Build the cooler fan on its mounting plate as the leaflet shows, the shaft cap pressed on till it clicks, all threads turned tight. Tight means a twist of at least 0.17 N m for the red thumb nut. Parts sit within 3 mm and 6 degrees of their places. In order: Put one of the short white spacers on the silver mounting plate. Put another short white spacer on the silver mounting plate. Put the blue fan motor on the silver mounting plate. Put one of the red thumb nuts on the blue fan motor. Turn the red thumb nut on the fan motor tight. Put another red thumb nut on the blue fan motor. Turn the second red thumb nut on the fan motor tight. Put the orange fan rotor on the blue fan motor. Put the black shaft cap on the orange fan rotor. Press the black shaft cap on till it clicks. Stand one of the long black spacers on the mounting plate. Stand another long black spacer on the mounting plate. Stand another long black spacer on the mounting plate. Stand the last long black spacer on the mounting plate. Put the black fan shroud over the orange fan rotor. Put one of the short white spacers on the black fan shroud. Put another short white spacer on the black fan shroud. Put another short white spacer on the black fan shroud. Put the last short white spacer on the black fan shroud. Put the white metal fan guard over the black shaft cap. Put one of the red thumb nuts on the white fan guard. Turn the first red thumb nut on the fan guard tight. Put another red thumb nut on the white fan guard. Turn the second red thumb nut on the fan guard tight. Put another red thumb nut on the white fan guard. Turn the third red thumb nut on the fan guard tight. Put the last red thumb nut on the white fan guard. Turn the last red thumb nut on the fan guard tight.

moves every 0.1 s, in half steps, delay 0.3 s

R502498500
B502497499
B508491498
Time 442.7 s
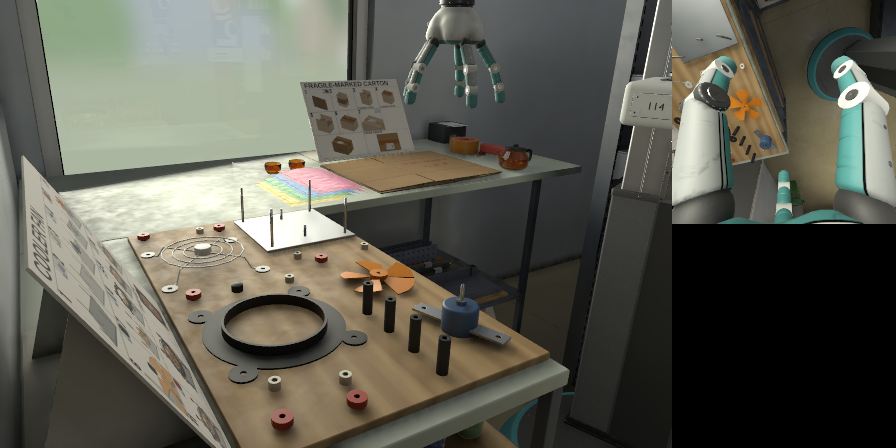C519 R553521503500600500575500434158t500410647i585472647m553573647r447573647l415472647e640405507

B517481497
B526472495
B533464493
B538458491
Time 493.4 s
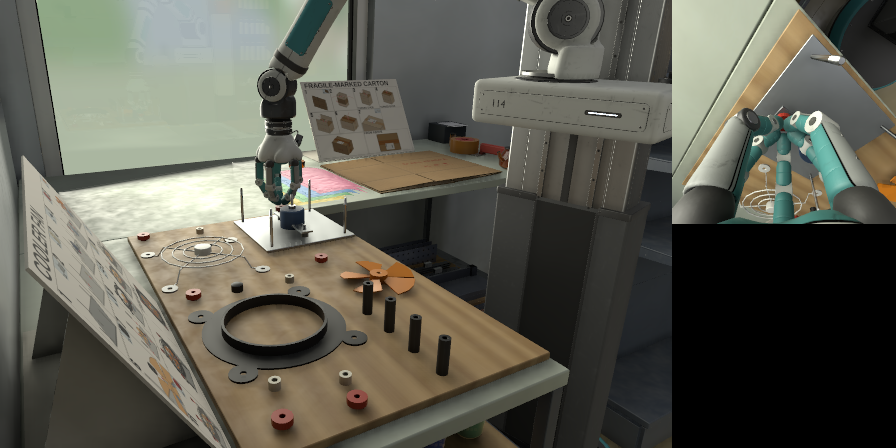C519 R469584545500600500534500406007t500487644i510497644m506509644r494508644l490496644e530441529

R504510501500440500500t500499501i501500501m501501501r500501501l499500501
R502518498500484500500t500504498i495502497m497495496r504495496l505502497
R502514498500540500500t500500501i502500501m500501501r499501501l499500501
R502510500500584500500i503499502m500501501
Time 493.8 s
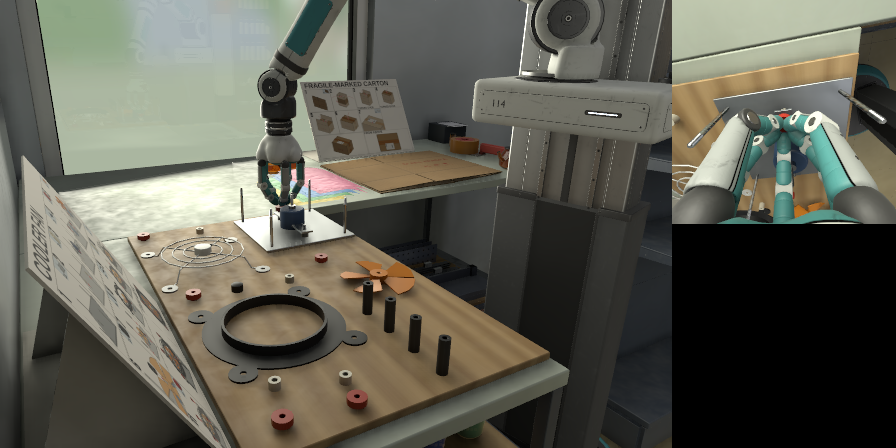C519 R470585546500600500587500451011t500486646i512496646m508511646r492510646l488496646e530442530

R502508500500606500500i505499503r497503503l496499503
R502510500500610500500i505498503r496503503
R502510498500610500500r495504503l495498503
R504510499500610498500i506498503l494498503
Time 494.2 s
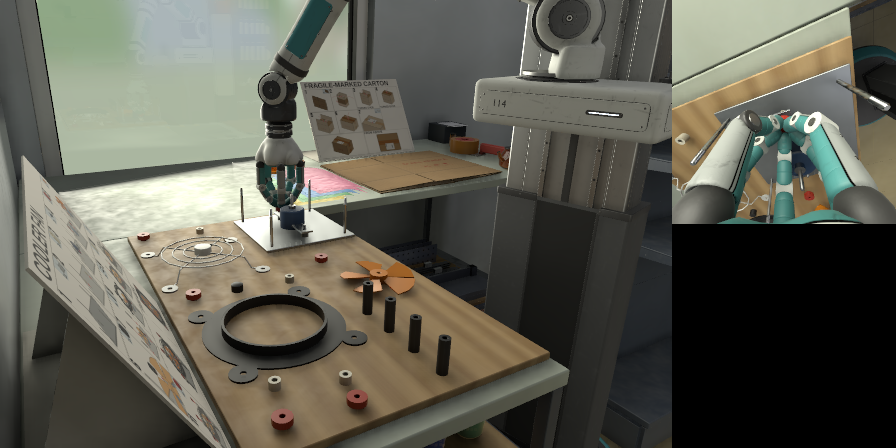C519 R469586546500600500555500417010t500486646i511497645m509511646r494510645l489497645e530443530

R504510499500610498500i507498504r494504504l494498504
R504510499500610498500r494505504l493497504
R504510499500610500500i508498504
R502510498500610500500i508498504r493505504l492497504
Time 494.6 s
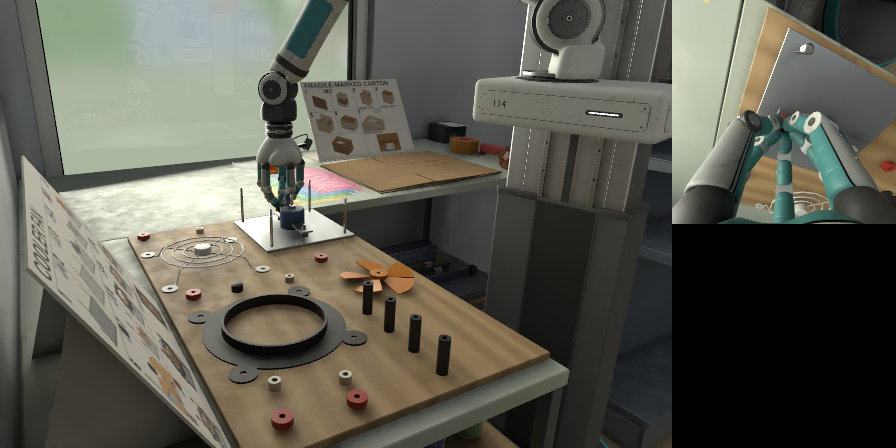C519 R469586546500600500479500402011t500486647i511496645m509512646r494510645l489497645e530443530

R502510500498610500500r493506504
R504510501498610498500i509498505l492497504
R504510501498610498500l491497504
R504512499500610500500i509498504r493506504
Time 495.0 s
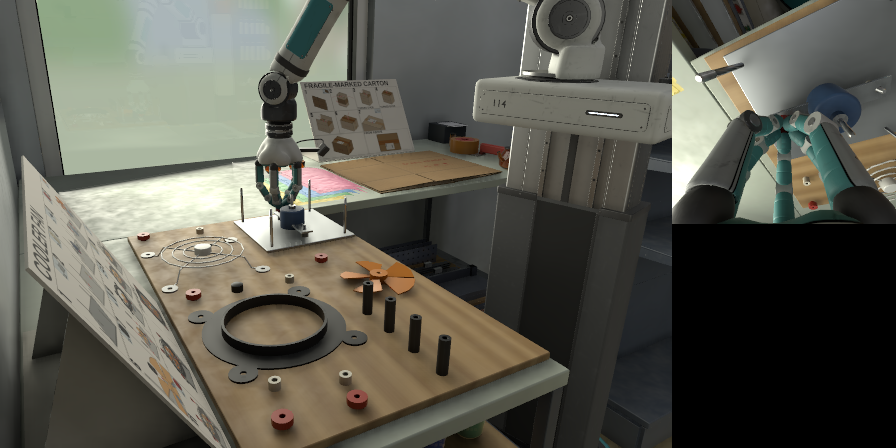C519 R469586546499600500416499446011t500486647i511496645m508512647r493510646l489496646e530442530

R504512499500610500500i510498504r498503501l491498504
R504512499500610498500r503498498
R504510499498610498500r504497498l491498505
R504510499500610500500i511498505r503497498
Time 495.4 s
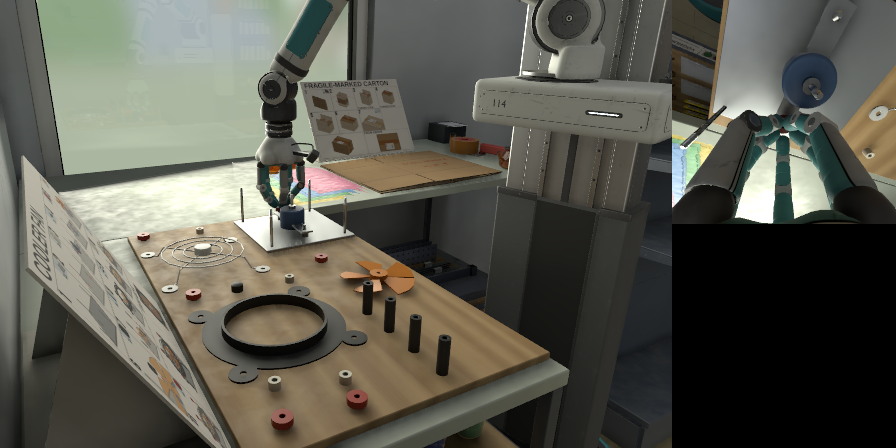C519 R469586546499600500402499522017t500486647i512496646m508512647r487515649l488496646e530442530

R502510498500612500500r502498499l490497505
R503512496500610500500
R502512498500610500500
R504510499500610500500i497501499l490496505
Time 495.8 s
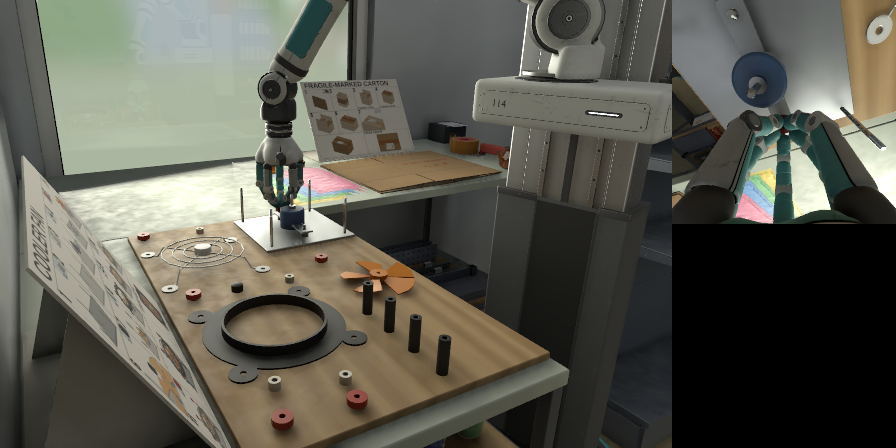C519 R469586546500600500447500585013t500486647i513495646m508512647r491512647l487496646e530443530

R504510499500610500500i493502497
R502510498500610500500i492502497
R502510498500610500500i495501498l490495505
R502510498500610502500
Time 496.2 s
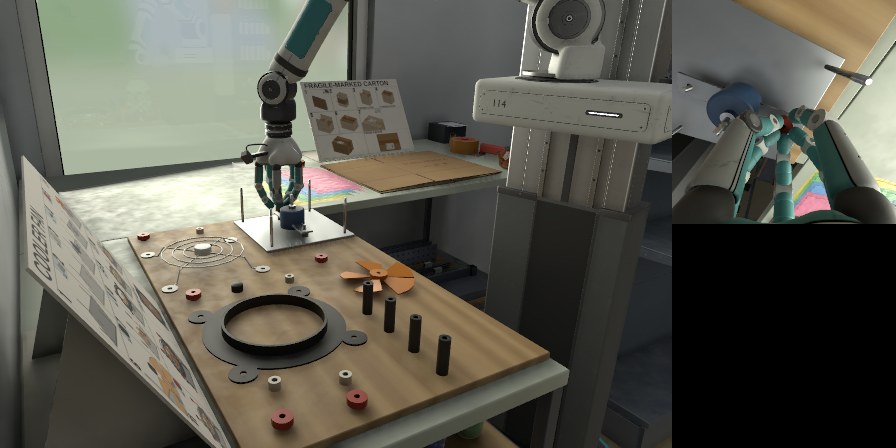C519 R469586546500600500523500597013t500486647i518495649m508512647r491512647l487497646e530443530

R502510498500610500500i499500499l490494505
R504510499500610500500
R502510498502610500500l490493506
R502510498502584500500l489492506
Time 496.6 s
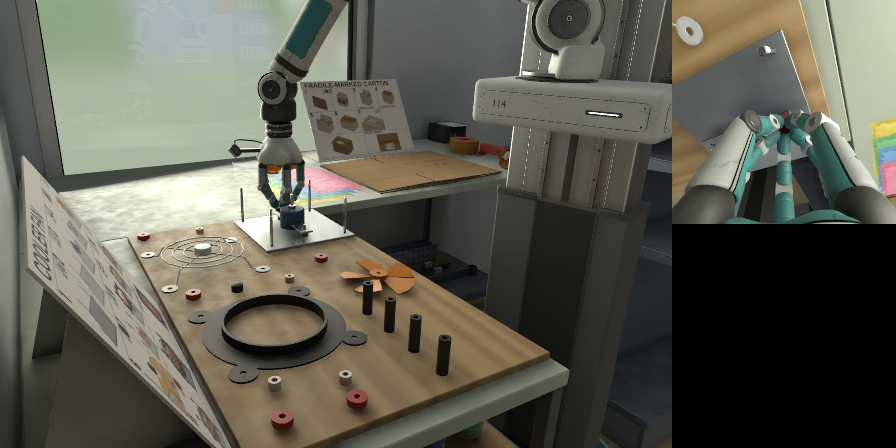C519 R469586546500600499586500552013t500486647i514496647m508512647r491512647l487498646e530443530

R502510498500540500500
R502510498500512498500
Rl488491506
hold
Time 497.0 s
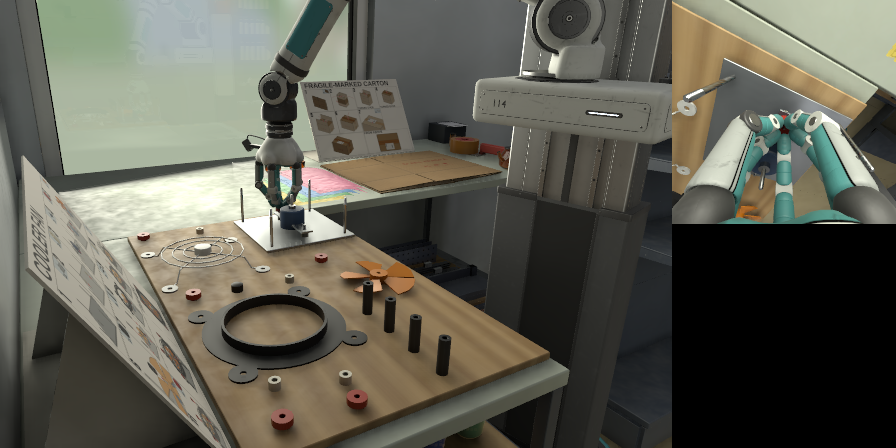C519 R470586546499600499600501498013t500486647i514496647m508512647r492512647l488497646e530443530

Rl487491507
hold
R502504500l487491507
R502496500l486490507
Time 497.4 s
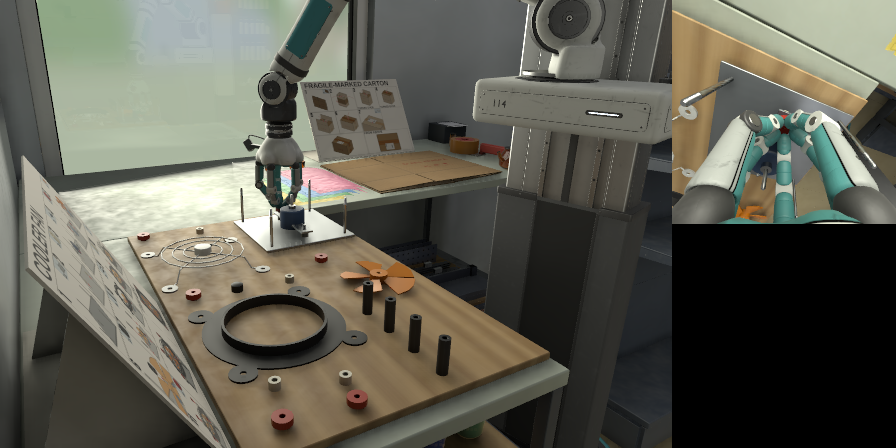C519 R470586546500600499600500497013t500486647i514496647m508512647r492512647l488497646e530443530

R500494498502474500500
R500496498502430500500l498499500
R502496498500402502500l508506496
R504496501500394500500l510507495
R504496501500394500500
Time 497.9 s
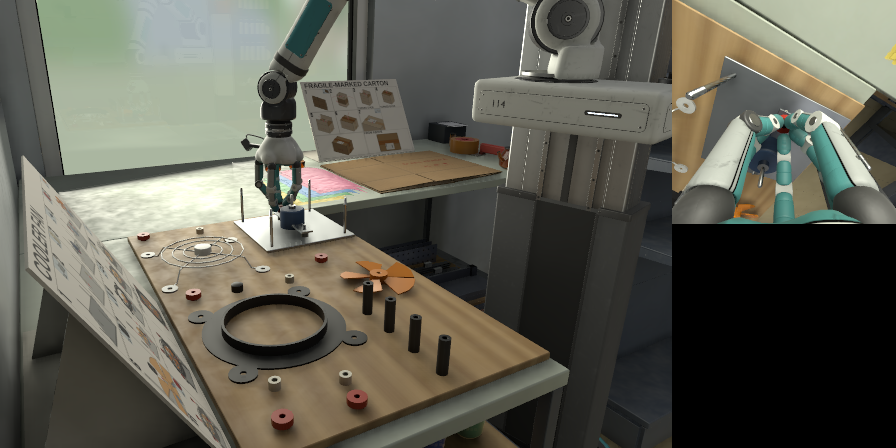C519 R469585546500600500598500521013t500486647i514496647m508512647r491512647l476488652e530442529

R502498498500392500500
R502498498500392500500
R502498500500392500500
R502498500500394500500
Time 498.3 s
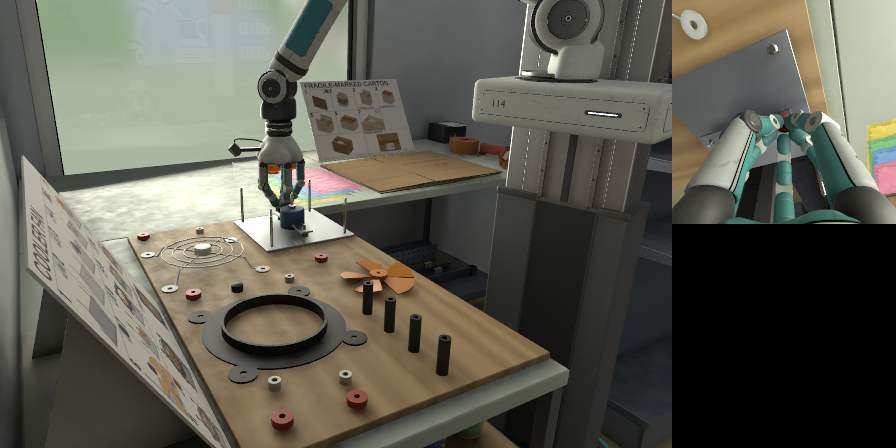C519 R469585546500600500555500584013t500486647i514496647m508512647r492512647l486495647e530442529

R502498500498394500500
R502498498498392500500
R502498500500392502500
R502498500500392502500
